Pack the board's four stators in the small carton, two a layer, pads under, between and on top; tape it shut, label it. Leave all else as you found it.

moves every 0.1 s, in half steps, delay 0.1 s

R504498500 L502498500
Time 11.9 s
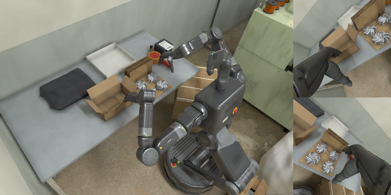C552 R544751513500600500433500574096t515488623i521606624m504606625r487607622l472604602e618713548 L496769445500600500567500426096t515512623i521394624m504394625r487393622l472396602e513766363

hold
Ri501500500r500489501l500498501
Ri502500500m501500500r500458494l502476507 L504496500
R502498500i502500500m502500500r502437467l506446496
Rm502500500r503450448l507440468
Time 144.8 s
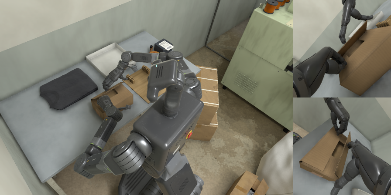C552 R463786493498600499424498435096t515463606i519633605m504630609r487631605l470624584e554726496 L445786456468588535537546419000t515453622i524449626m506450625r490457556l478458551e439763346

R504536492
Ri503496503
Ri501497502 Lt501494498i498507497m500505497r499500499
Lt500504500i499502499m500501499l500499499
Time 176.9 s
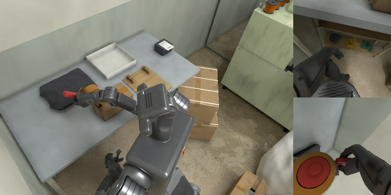C552 R417746440439530574434532432019t513534624i522564625m506571626r490543555l478541551e516771433 L467850391539575553591476466064t515492625i524414625m506414625r490459566l479461560e453773291

R488508490520498474500 L502586476500492486500
R488508490522498472500 L502566478500494488500
R488508490524500472500 L502540488
R490506490524500472500 L500518494500498498500
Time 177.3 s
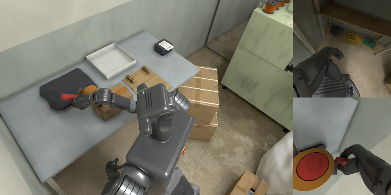C552 R415748438444529578443554439018t517534624i522565625m505569625r490543555l478541551e507766434 L467866387544571555590468471064t515492625i524414625m506414625r490459566l479461560e461777292

R490506490522498474500
R488506490522498474500e462464518
R488506490522498472500t507526488i499489497m500485493e460460520
R488504490524500472500e460458516
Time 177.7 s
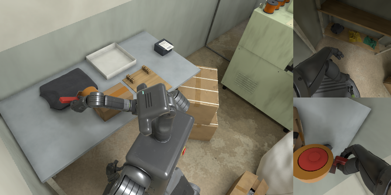C552 R413749436449526582456574449017t522535624i522566625m505567625r490543555l478541551e499759437 L467867387544571556590467471064t515492625i524414625m506414625r490459566l479461560e461777292

R490506488522498472500t503525489e460458512
R490504488522498474500e462458508
R488510488524498474500t499524490i499487496
R482518484524500474500
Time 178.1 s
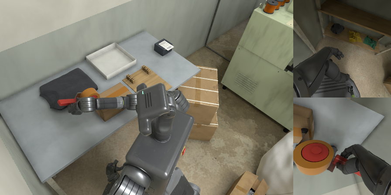C552 R410751434453521586472589463015t525536623i522567625m505565624r490543555l478541551e492751438 L467867387543571556590467471064t515492625i524414625m506414625r490459566l479461560e461777292

R478528480524500472500t496523490i500486496m501489495
R472536474524500472500t495522490
R470542472524498472500t493522490
R468544470524500472500
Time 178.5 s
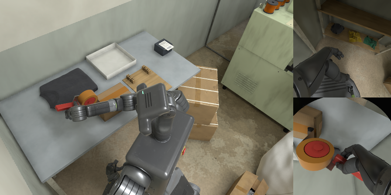C552 R406757430457515589490597479014t526537623i523568625m506564623r490543555l478541551e484748431 L467867387543571556590467471064t515492625i524414625m506414625r490459566l479461560e461777292

R470538470520500476500t491522491
R470530470512500484500e464474460
R474518474506498492500t489522491e470472474
R480512480504498496500e476476480
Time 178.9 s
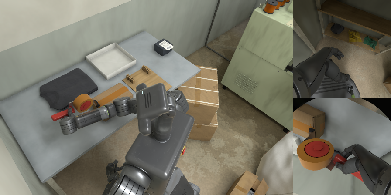C552 R399765425459510591504599491014t526537623i523568625m506564623r490543555l478541551e477743423 L467867387544571556590467471064t515492625i524414625m506414625r490459566l479461560e461777292

R488508488t488523490m500491496e484486484
R496502494502500498500t487523490i500484496m500493498e490490490
hold
Rt486523489m500493497
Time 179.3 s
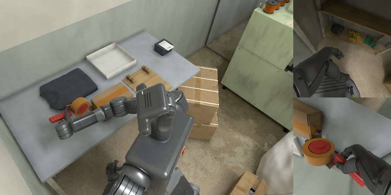C552 R396767422459510591506600492014t525537624i523569626m506563623r490543555l478541551e475741420 L467867387543571556590467471064t515492625i524414625m506414625r490459566l479461560e461777292

hold
Rt486523489
R502496500
Rt486522489
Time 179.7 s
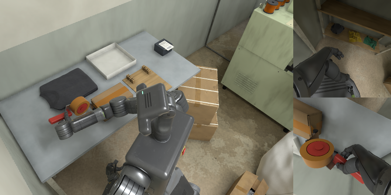C552 R396767422459510591506600492015t521536624i523569626m506564624r490543555l478541551e475741421 L467867387544571556590467471064t515492625i524414625m506414625r490459566l479461560e461777292

L504498502
hold
hold
hold
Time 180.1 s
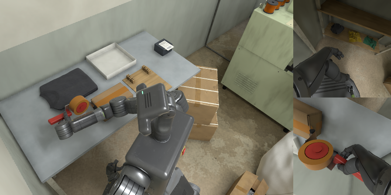C552 R396767422459510591506600492017t517535624i523569626m506565624r490543555l478541551e475741421 L467867387544571556590467471064t515492625i524414625m506414625r490459566l479461560e461777292

R494508496502502502500e492492492
R488522494500504504500e488486488
R490534494500506506500e488488486
R496536498502506506500e492492490
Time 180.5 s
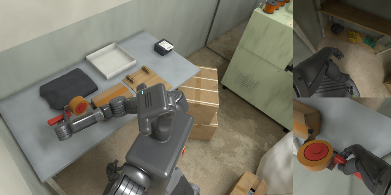C552 R395770422460509591503600491017t516535624i524569626m506565624r490543555l478541551e473740419 L467867387544571556590467471064t515492625i524414625m506414625r490459566l479461560e461777292

R502538500502504504500e496494496
R506534504502502502500e496494500
R512520508504502498500e496492504
R514508510508502492500e494490500
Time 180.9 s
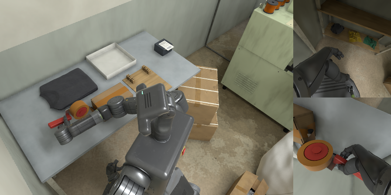C552 R395778422462507592500600492017t515535624i524569626m506565624r490543555l478541551e473739419 L467867387544571556590467471064t515492625i524414625m506414625r490459566l479461560e461777292

R510498506512500486500e490484492
R506496502514500482500e486484478
R504496500516500482500m500491497
R504498500516500482500
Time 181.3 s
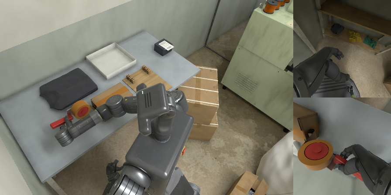C552 R396778423463504593508600499017t516535624i523569626m506565624r490543555l478541551e471736416 L467867387544571556590467471064t515492625i524414625m506414625r490459566l479461560e461777292

R504498502516500482500
R504496504514500484500
Rt490524489m500493498
hold
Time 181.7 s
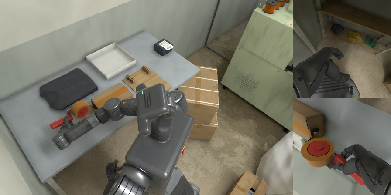C552 R396778422463499593517598508017t517535624i523570626m506564624r490543555l478541551e470736411 L467867387544571556590467471064t515492625i524414625m506414625r490459566l479461560e461777292

hold
R506496504504500496500
R506496504506500494500
R506496502506500492500
R506498502506502492500
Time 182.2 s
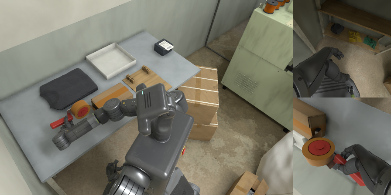C552 R396778423463499593519598509018t517534624i523570626m506564624r490543555l478541551e469736410 L467867387544571556590467471064t515492625i524414625m506414625r490459566l479461560e461777292

hold
R504496504504500496500
hold
hold
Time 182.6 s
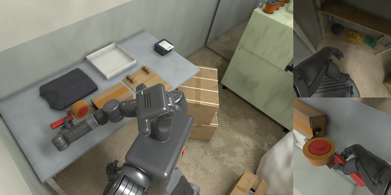C552 R396778422463498593520597510018t517534624i522570626m506564624r490543555l478541551e469735409 L467867387544571556590467471064t515492625i524414625m506414625r490459566l479461560e461777292

Ri500483495m501495498
R504494504500500502500
R502490500494500508500
R500484498486500516500
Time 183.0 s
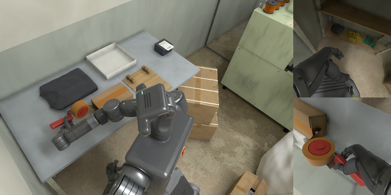C552 R395778422463499593517598508018t517535624i523570626m506565624r490543555l478541551e470735411 L467867387544571556590467471064t515492625i524414625m506414625r490459566l479461560e461777292

R498480496482500520500
R496478496480500522500
R494478494480500524500t494523490i499483495m499491497
R496468494480500526500e502478542
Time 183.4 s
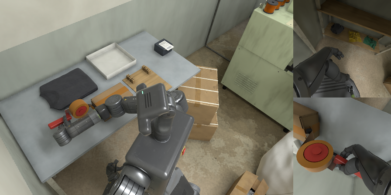C552 R394775421463507593502600493017t512536623i524569625m507567624r490543555l478541551e471735419 L467867387544571556590467471064t515492625i524414625m506414625r490459566l479461560e461777292

R500448498480500526500e498458554
R504420502478500526500t496522490e503446566
R508396504476500528500e511452566
R510380506474500530500e514456562
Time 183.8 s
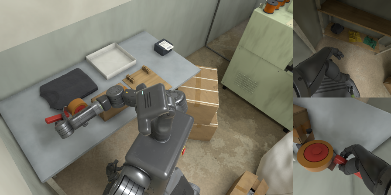C552 R394762421461515591483596477017t512536623i524569625m506567624r490543555l478541551e472727431 L467867387544571556590467471064t515492625i524414625m506414625r490459566l479461560e461778292

R512376508474502530500t497523490
R512384512474504528500
R516396516476508528500
R520422522476514526500t498523490
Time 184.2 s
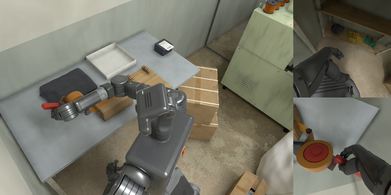C552 R396739423459524588463584460017t512536623i524569625m506567624r490543555l478541551e476720442 L467867387544571556590467471064t515492625i524414625m506414625r490459566l479461560e461778292

R526452528476520522500
R528472534476524520500
R530480536476526520500
R530482536476526518500t499523490
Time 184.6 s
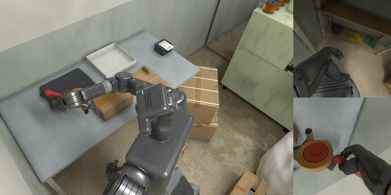C552 R401733430468534588444569453017t512536623i524569625m506567624r490543555l478541551e481722448 L467867387544571556590467471064t515492625i524414625m506414625r490459566l479461560e461778292

R532482536476526518500
R532482536476526518500
R532482536476526518500
R532484538476526518500
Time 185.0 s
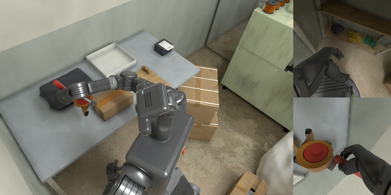C552 R407731437478546586428552454017t513535623i524569625m506567624r490543555l478541551e486725453 L467867387544571556590467471064t515492625i524414625m506414625r490459566l479461560e461777292

R532486538476526518500t500523490m500491498
R532492538476526518500
R532496536474526518500
R532500536474526518500 L500482504500502502500
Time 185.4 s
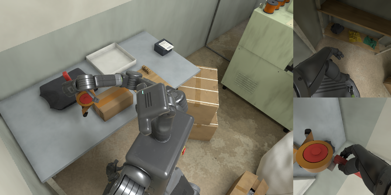C552 R414730445486558580415534460017t513535623i524569625m507566625r490543555l478541551e493729457 L467867387543571556590467471064t515492625i524414625m506414625r490459566l479461560e461777292

R532500538474526518500 L498454512500504508500
R532502538476526518500t501524490 L498422522500506514500e454478492
R532500538474526518500 L500398528500508516500e446472494
R530500536474524518500 L498386530498510518500e446470500
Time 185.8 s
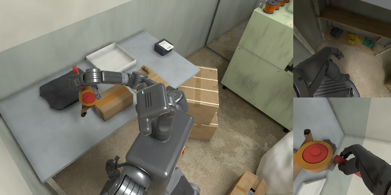C552 R420732453491571570405516472017t513535624i525568625m507566625r490543555l478541551e501734461 L467854391540574554591474468064t515492625i524414625m506414625r490459566l479461560e454774291

R532500538474524518500 L500382530498510518500e450472506
R532502538476526518500 L500384532500510518500e454474512
R534498538474526518500 L500384532500510518500e458474520
R532496536474526518500t503525489 L498384532500510518500e462474526
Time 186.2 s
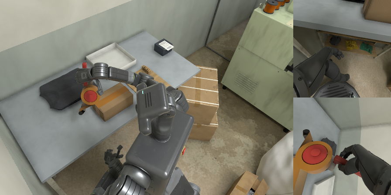C552 R426733460492581558401500488017t513535624i525568625m507566625r490543555l478541551e509738463 L466831397533580551591486462064t515492625i524414625m506414625r490459566l479461560e445768293

R534494536474526518500 L500382532500510518500e462472532
R534494536474526520500 L500382532500510520500e464472538
R534490538474526520500 L500382532500510520500e466470544
R534492538474526520500 L500382532500510518500e468468550
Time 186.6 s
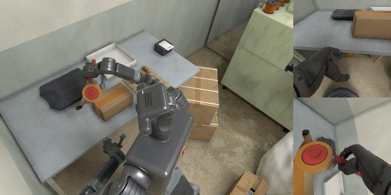C552 R432733468490589544401486507017t513534624i525567625m507566625r490543555l478541551e517742465 L465808404526584548590498456064t515492625i524414625m506414625r490459566l479461560e437763300

R534492538474526518500 L498382532498510518500e468466554
R534492536474526518500t505526489e540512504 L498382530498510516500e470462558
R532490536474526520500 L496384528500508514500e470458558
R534492538472526520500 L494382522500506510500e472454554
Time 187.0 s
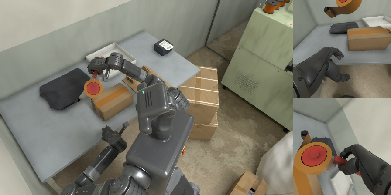C552 R438732476485594530407476527017t513534624i525566625m507565625r490543555l478541551e525745465 L464786410519587546587507450064t515492625i524414625m506414625r490459566l479461560e431755311

R534494536472526520500 L492380518500504508500e474452552
R534492538472526520500 L490378516e476448550
R534492536474526520500t506527489i497486496 L488382514e476446548
R536492538474526518500 L488380512e478444548
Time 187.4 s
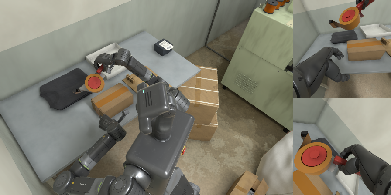C552 R445732483476596516417471548017t513534624i524566625m507565625r490543555l478541551e531748464 L462762414517588545585510449064t515492625i524414625m506414625r490459566l479461560e426745321

R534494536474526518500 L488382512e482442548
R534494536472526520500t508527488 L490392510e486444544
R534494536472526520500 L492414508e492454534
R536494536474526520500 L494444504e496470522
